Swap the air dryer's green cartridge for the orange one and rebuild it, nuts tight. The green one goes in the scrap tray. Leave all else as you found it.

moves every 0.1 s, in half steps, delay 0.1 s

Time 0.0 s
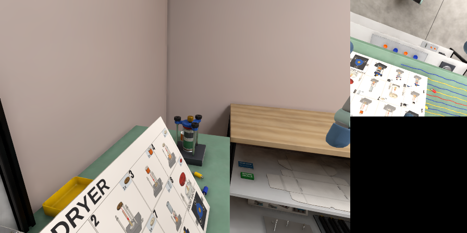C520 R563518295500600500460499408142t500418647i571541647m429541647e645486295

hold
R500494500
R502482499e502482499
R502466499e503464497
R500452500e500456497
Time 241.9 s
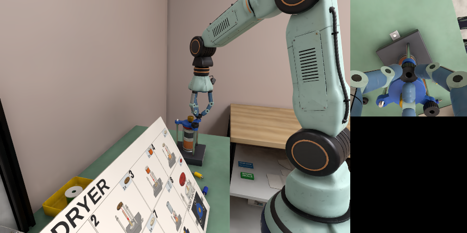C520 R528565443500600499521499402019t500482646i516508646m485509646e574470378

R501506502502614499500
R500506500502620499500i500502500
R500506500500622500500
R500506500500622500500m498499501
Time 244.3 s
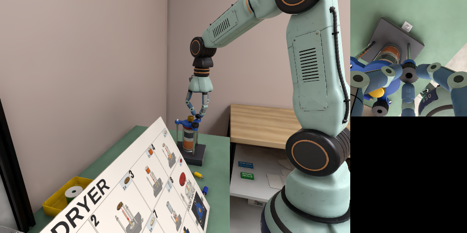C520 R528565443500600500595501470021t500482647i516510647m483509647e574470377

R503504501499572498500t500501499i498499500
R502504499499526498500
Rm504498499
R501504502500502500500
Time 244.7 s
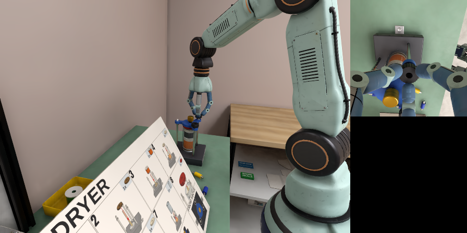C520 R528565443500600500575500433021t500482647i516510647m484509647e574470377

R501502502t500498500i500500499m502500499
R500498500
R500494500500494500500t500497499i501501499m501500498
R500494500500452500500t500498500
R500496500500406500500t500499500i502500500m498501500
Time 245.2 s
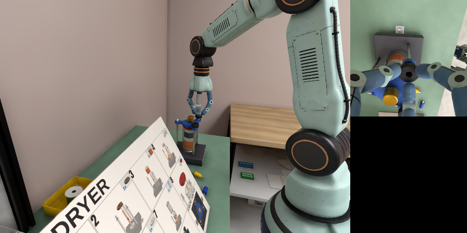C520 R528564443500600500584500445023t500479646i516510646m485509645e574470377

R500500500500386500500m498501501
R500500500498382501500m498501501
R500500500498382501500
R501500502500382500500
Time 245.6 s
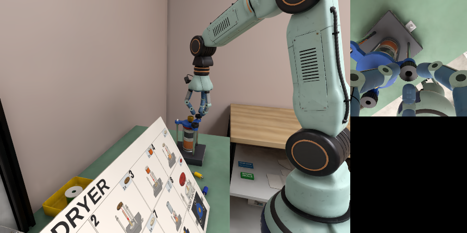C520 R528564443500600500595501530025t500479646i518510646m483510646e574470377

R500500500500382500500
R500500500500382500500
R500500500500380500500
R500500500498382501500
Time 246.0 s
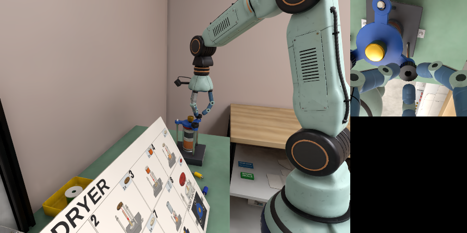C520 R528564443500600500537500593025t500479646i518510646m483510646e574470377

R500500500498380501500
R500500500500380500500
R500500500500382500500
R500500500500382500500
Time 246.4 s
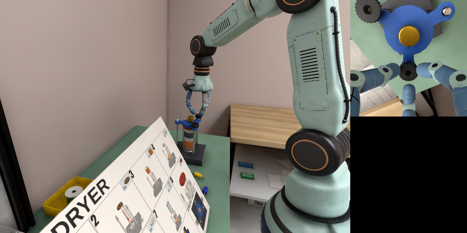C520 R528564443500600500451500587025t500479646i518510646m483510646e574470377

R500500500500382500500
R500500500500380500500t500501500
R500500500500380500500t500506498i492496497m507495497
R500500500500382500500t500503500i498499500m502498500
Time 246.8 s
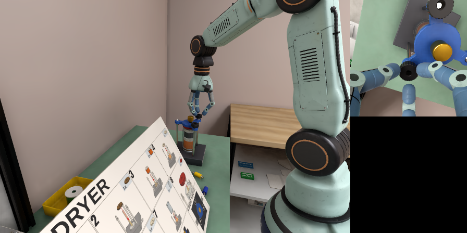C520 R528564443499600500404499527024t500480646i518510646m483510646e574470377

R500500500499380498500t500508497i489494495m510494495
R500500500499382498500t500498501i502501501m498501501
R500502500500382500500t500506497i492495496m508496496
R500500500500384500500t500497502i505503503m495503503
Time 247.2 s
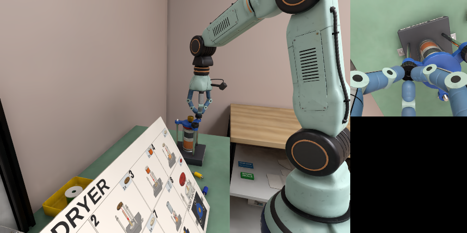C520 R528564443500600500425500433011t500485645i511506644m489506644e574470377

R500500500500380500500
R500500500498380501500
R500500500498380501500
R500500500500392500500t500499500
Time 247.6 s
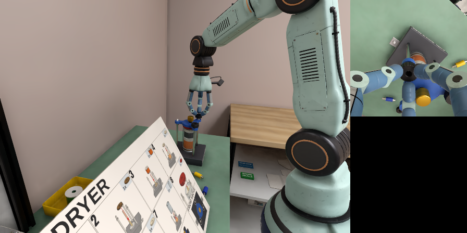C520 R528564443500600499506499400019t500483647i515508646m485509646e574470377

R500506500500432500500
R500510500500484500500
R500508500500546500500
R500506500500594500500
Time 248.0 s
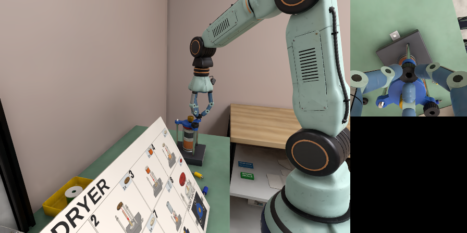C520 R528565443500600499522500402019t500482646i516508646m485509646e574470378

R500506500502616499500
R500506500502622499500i500501500m499499501
R500506500500622500500m498499501
R501504502500620500500i500502501
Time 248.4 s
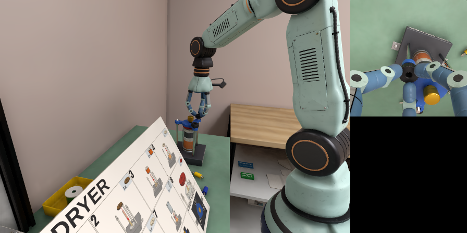C520 R528565443500600500438500421020t500482646i516508646m486509646e574470377

R500504500500620500500t500500501i499502501
R500506500500622500500m497499502
R500506500500622500500
R500506500499622498500
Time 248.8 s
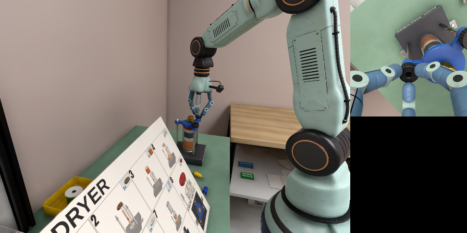C520 R528565443499600500400499498021t500482647i516508647m484509647e574470377

R500506500499620498500i499502500
R500506500500620500500
R500506500500622500500m500499500
R501506502500622500500t500500499i499503500
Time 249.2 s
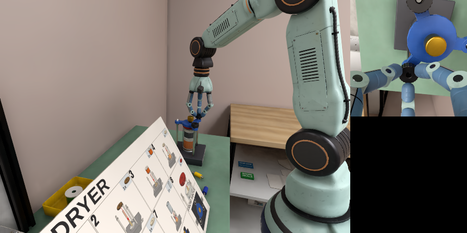C520 R528565443500600500436500576021t500482647i516509646m483509648e574470378

R501506502500622500500m501499499
R500504500500622500500
R500504500500622500500
R500504500500622500500i499502501
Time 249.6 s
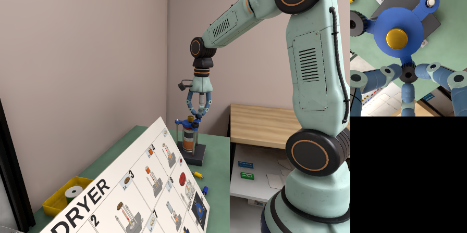C520 R528565443499600500519500598021t500482646i516509646m483509647e574470378

R500504500502622499500
R500504500502622499500m502499499
R500504500500620500500
R501504502500622500500
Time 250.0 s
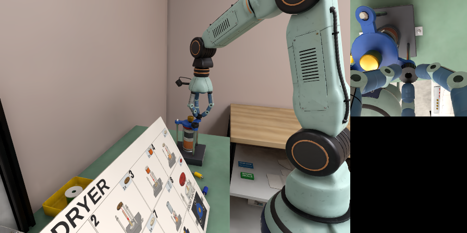C520 R528565443500600500583500556021t500482646i515510647m483509647e574470377

R501504502500622500500
R500504500500620500500t500501501m503499499
R500504500500620500500i500501500
R500504500500614500500
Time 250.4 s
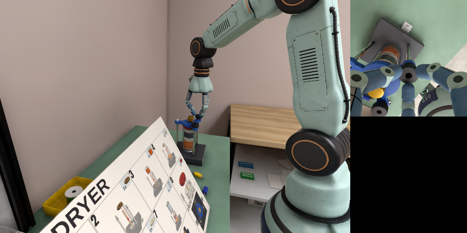C520 R528566443499600500596501471021t500482647i515510647m483509647e574470378

R500504500499574498500m503499499
Ri499500500m503498499
R502504499500506500500m503498499
Ri499499500
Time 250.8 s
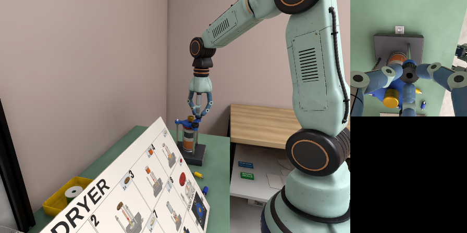C520 R528566443500600500575500433021t500482647i516510647m484510647e574470378

Rm503498499
Rt500497500i501501500m501499499
R501498502t500497499
R501494502499492498500t500497499i502501500m500499499
R500494500500452500500
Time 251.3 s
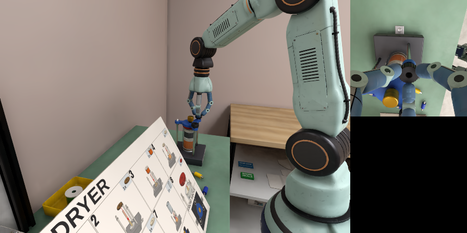C520 R528565443500600500575500434023t500480647i517510647m484509646e574470377

R500498500500408500500i501500500m499501500
R500500500500386500500m498501501
R500500500498382501500t500501501m498501501
R500500500498382501500
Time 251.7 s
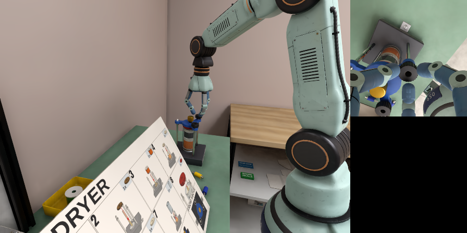C520 R528565443500600500599500485025t500479646i518510647m484509646e574470377

R500500500500382500500
R500500500500380500500
R500500500500380500500
R500500500500380500500
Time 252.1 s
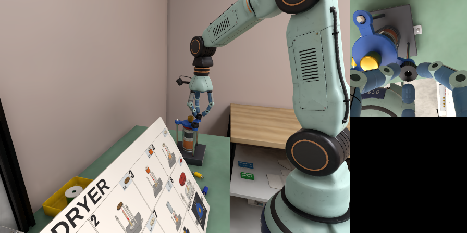C520 R528565443500600500566500575025t500480647i518510647m482510647e574470377

R500500500498380501500
R500500500498384501500
R500500500500384500500
R500500500500380500500
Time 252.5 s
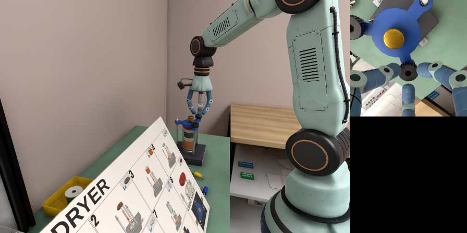C520 R528565443500600500483500598025t500480647i518510647m482510647e574470377

R500500500500380500500
R500500500500382500500
R500500500500384500500t500502499i499499499m501500499
R500500500500382500500t500506497i494497497m506497497
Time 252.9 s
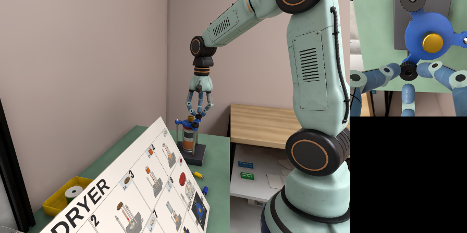C520 R528564443500600500418500557025t500480647i518510647m482510647e574470377

R500500500500382500500t500501500i499500500m501500500
R500500500499382498500t500505498i493496497m507496497
R500500500499382498500t500510495i487492493m513493493
R500500500500380500500t500514493i483490490m517490490
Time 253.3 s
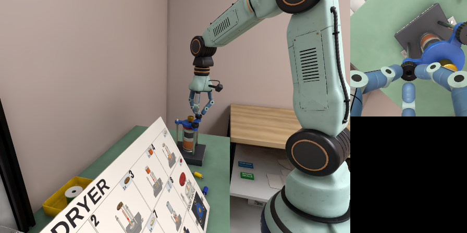C520 R528564443500600500408500461013t500485645i512507644m488507644e574470377

R500500500500382500500t500495503i506503504m494503504
R500500500500382500500
R500500500498382501500t500492504
R500500500498382501500
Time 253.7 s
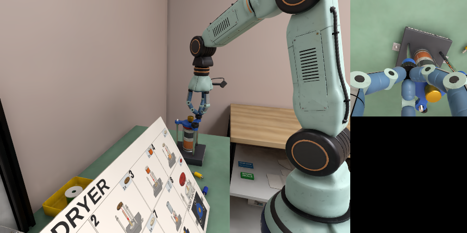C520 R528565443500600500472500404015t500484646i513507646m487507646e574470377

R500502500500390500500
R500506500500432500500m499501500
R500510500500484500500
R500508500500546500500
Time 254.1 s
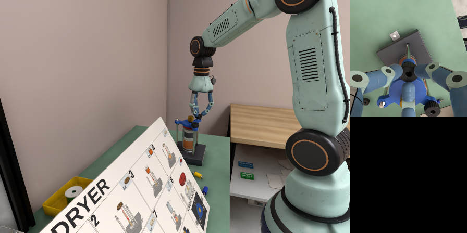C520 R528565443500600499534499406019t500482647i515508647m485508647e574470378

R500508500500594500500i500501500
R500506500502616499500
R500506500502622499500
R500506500500622500500t500499500m498500501
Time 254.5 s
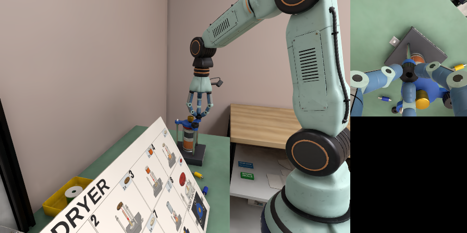C520 R528565443500600500469500405019t500482647i516508647m486509646e574470378

R502506499500622500500i499502500
R500506500500620500500m497500502
R500506500500622500500
R500506500499622498500
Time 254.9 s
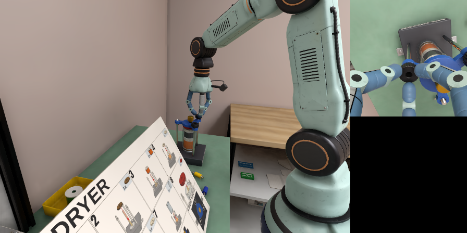C520 R528565443499600500406500465020t500482647i516508646m485509646e574470377

R500506500499622498500
R500506500500622500500i499502500
R500506500500622500500i499503500m497501502
R501506502500622500500
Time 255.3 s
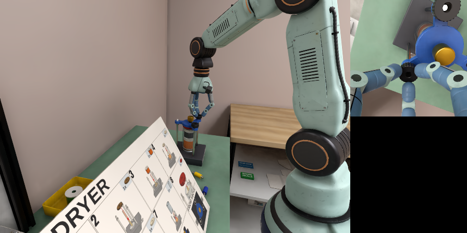C520 R528565443500600500409500541020t500481647i516508646m485508646e574470377

R501506502500622500500t500501500m496501502
R502506499500620500500
R500504500500622500500
R500504500500622500500i499499500
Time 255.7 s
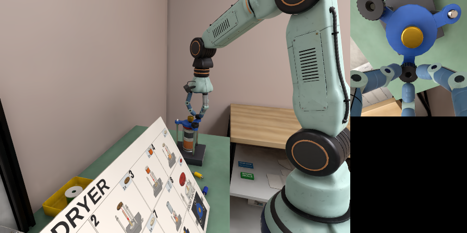C520 R528566443500600500475500597023t500482647i516511646m482510648e574470378

R500504500500622500500m502500499
R500504500500620500500
R501504502500622500500
R501504502500620500500i499498501m502499499
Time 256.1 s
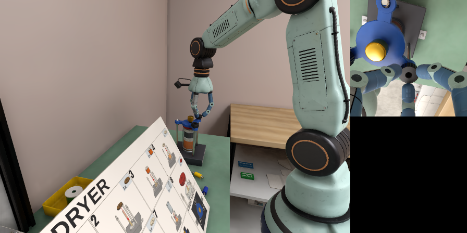C520 R528566443500600500569500573022t500482647i516511647m483510648e574470378

R500504500502620499500t500501500m503499499
R500504500502622499500i499498500m503499498
R500506500500620500500
R501504502500620500500m502498498
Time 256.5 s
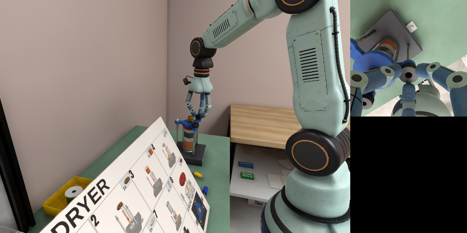C520 R528566443500600500600500503022t500482647i516509647m484510647e574470377

R501504502500614500500m502498499
R500504500499574498500t500502499
R500504500i498500499m503497499
R500504500500506500500
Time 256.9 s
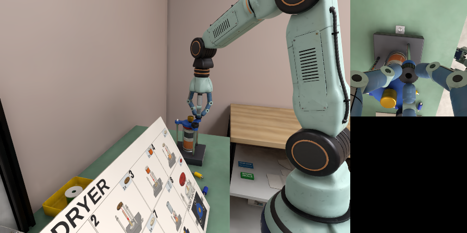C520 R528566443500600500576500435021t500482647i516508647m484510646e574470378

hold
hold
R500498500t500499499i500501499m500498499
R500492500500494500500
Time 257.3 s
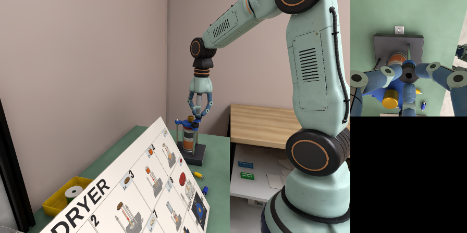C520 R528566443500600500575500433021t500482646i516509647m484510646e574470378

R500494500500452500500t500498500i501502500
R500498500500406500500m498501501
R500500500500386500500i502501501m498502501
R500500500500382500500
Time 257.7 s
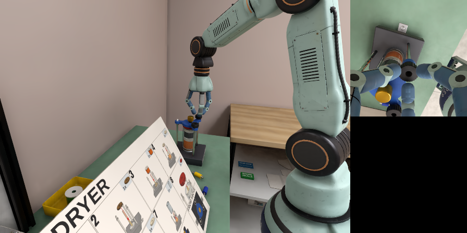C520 R528565443500600500593500464022t500480646i517510646m484508646e574470377

R500500500500382500500
R500500500499382498500
R500500500499382498500
R501500502498382501500
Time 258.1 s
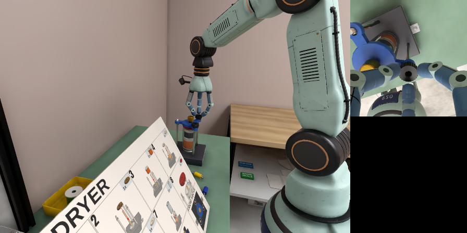C520 R528565443500600500587500550025t500480646i518511647m483510646e574470377

R501500502498380501500
R500500500500382500500
R499500498500382500500
R500500500498382501500
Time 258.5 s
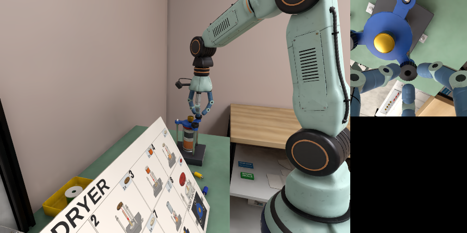C520 R528565443500600500515500599025t500480646i518511647m483510646e574470377

R500500500498382501500
R500500500500382500500
R500500500500384500500
R500500500500382500500i499499500
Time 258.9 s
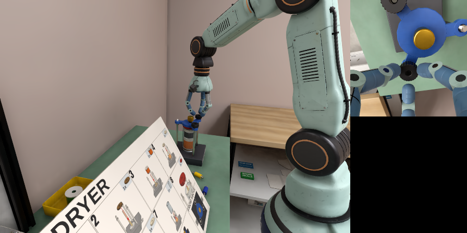C520 R528565443500600500425500566025t500480646i518511647m483510646e574470377

R500500500500380500500t500506498i492495496m508496497
R500500500500382500500t500502500i498499500m502499500
R500500500500382500500t500508497i490494495m510494495
R500500500500382500500t500498501i502501501m498501501
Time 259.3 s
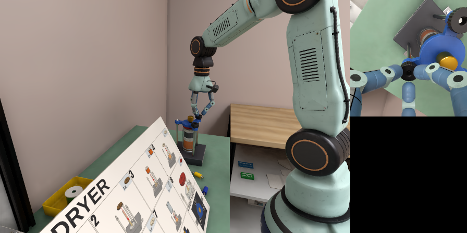C520 R528565443500600500400500494016t500483645i513508645m487508645e574470377

R500500500500382500500t500498502i503502502
R500500500500382500500i505503503m495503503
R500500500500384500500
R500500500500384500500
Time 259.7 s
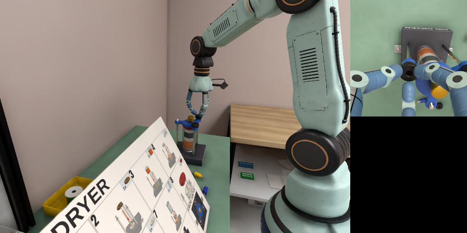C520 R528565443499600500443500418019t500482647i515509646m485508646e574470377

R500500500500380500500
R500502500500390500500
R500506500500430500500
R500510500500484500500
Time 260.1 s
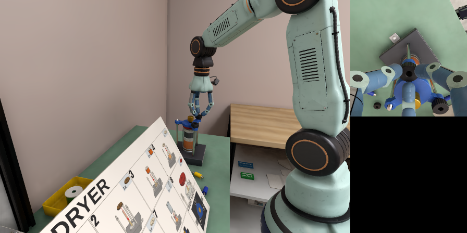C520 R528565443500600500525500403020t500482647i515509647m485509647e574470377

R500508500500546500500
R500506500500594500500
R500506500500616500500t500500499
R500506500500620500500
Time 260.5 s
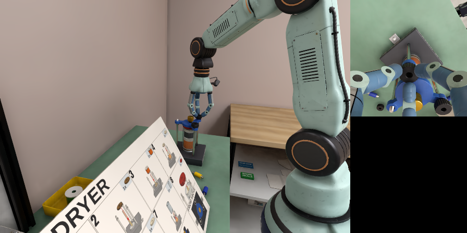C520 R528566443499600500490500400020t500482647i516508647m486510646e574470378

R500506500499622498500m498499501
R500506500499622498500
R500506500500622500500i499502500
R500506500500620500500m497499501
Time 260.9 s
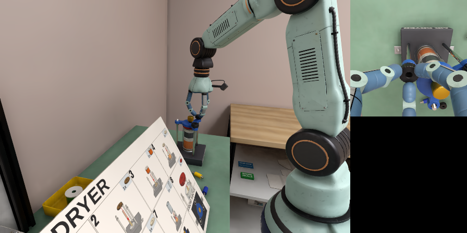C520 R528566443500600500423499437020t500482646i516508646m486509646e574470378

R500506500500622500500
R500506500499622498500
R500504500499622498500t500501500
R501506502500620500500i499503501
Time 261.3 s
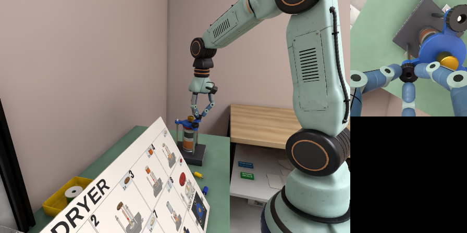C520 R528566443499600500402499521020t500482646i516508646m485509646e574470378

R501506502500620500500m497500502
R500504500500620500500
R500506500499622498500t500501500
R501504502499622498500
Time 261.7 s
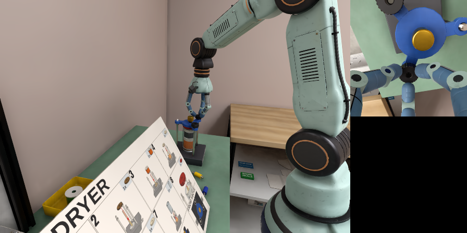C520 R528566443499600500464500593021t500482646i516509647m483509647e574470378

R501504502500622500500
R500504500502622499500t500501500
R500504500500622500500m501500499
R501504502500624500500i499501500
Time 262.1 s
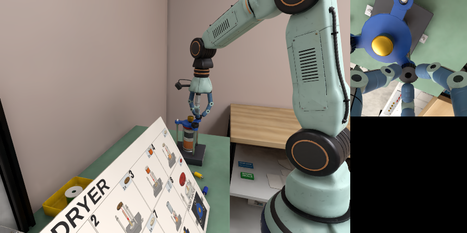C520 R528566443500600500550500586022t500482647i516510647m482509648e574470378

R501504502500622500500m502500499
R500504500502622499500
R500504500502620499500m503499499
R501504502500622500500t500501500i499500500
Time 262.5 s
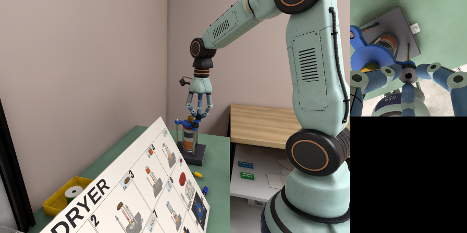C520 R528566443500600500599500514022t500482647i516510647m483510647e574470378

R503504501500620500500
R502504499500612500500m503498498
R500504500500572500500i499499499
R501504502499526498500m503499498
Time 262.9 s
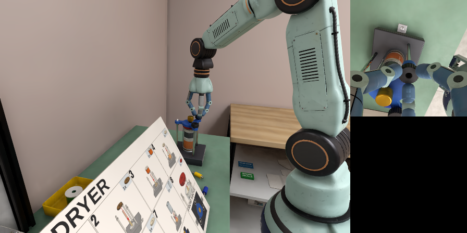C520 R528566443499600500582501442022t500482647i516510647m483510647e574470378

R501504502499506498500m504499499
Rm504498499
R502502499t500498500i501501500m502499499
R502498499m501499499
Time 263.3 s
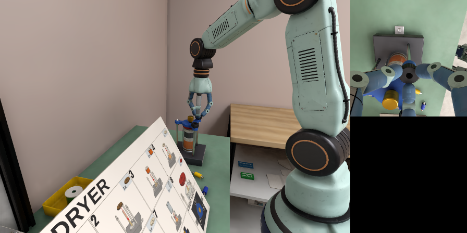C520 R528566443500600500575500433021t500482647i516510646m484510647e574470378

R501494502500494500500t500498500
R501494502500458500500t500498500m500500499
R500498500500420500500t500499500i501500500m499501500
R500500500500402500500m498501501
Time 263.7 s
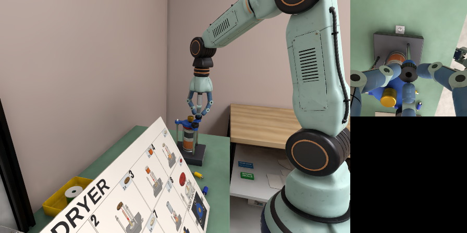C520 R528565443500600500587500451023t500479647i517510646m484509646e574470377

R500500500500396500500t500501500i500499500
R500500500498396501500t500507498i493495497m506496498
R500500500498398501500t500503500i498499500m501499500
R500500500500398500500t500507497i491495496m509495496
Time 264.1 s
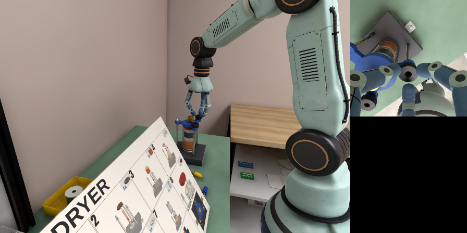C520 R528565443500600500596500526018t500483646i514508645m486508646e574470378

R500500500500398500500t500498500i502501501m498501501
R500500500500396500500t500498501
R500500500500396500500
R500500500500396500500
